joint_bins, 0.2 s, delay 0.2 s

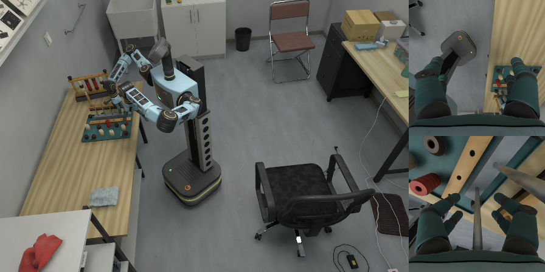R joints 68 107 -90 128 -97 74 -68, 275 -424 862, -8 0 -100, 0 -100 0, 56, tips 19 -36 131, 19 37 131, -19 37 131, -19 -35 131. L joints 114 27 -82 109 -63 100 50, 349 37 1126, 0 0 -100, 81 -59 0, 112, tips 19 66 131, 19 -66 131, -19 -66 131, -19 66 131. Torso joints 685. Base. Camera 784 1250 2262, -41 -54 -74, -76 65 -5

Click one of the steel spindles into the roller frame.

127 127 126 126 127 126 128 128 128 128 128 128 128 128 128 128 128 128 128 128 128 128 128 128 128 128 128 255 128 128 128 128 128 128 128 128 128 128 128 128 128 128 128 128
